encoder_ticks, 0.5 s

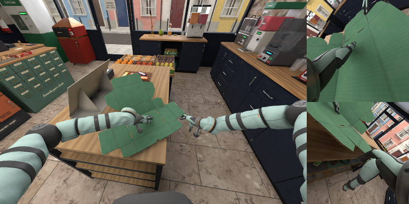R joints 80 65 -118 99 -15 -26 133, 525 -255 835, 20 9 -97, 89 39 22, 81, tips 13 -10 103, 18 88 105, 3 90 105. L joints 65 38 -74 93 63 -60 55, 507 33 856, -3 3 -100, -78 62 5, 25, tips 47 -87 62, 22 -120 81, 3 -129 86. Torso joints 283. Base. Camera 123 -6 1418, 74 -5 -67, -6 -100 0
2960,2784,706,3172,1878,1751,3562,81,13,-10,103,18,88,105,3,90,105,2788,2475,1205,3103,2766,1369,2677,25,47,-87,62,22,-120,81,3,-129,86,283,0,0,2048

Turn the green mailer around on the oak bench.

2855,2697,921,2880,1665,2092,3468,81,13,-10,103,18,89,104,4,92,105,2794,2469,1198,3089,2793,1360,2668,10,47,-87,63,22,-120,81,5,-115,98,283,0,0,2048
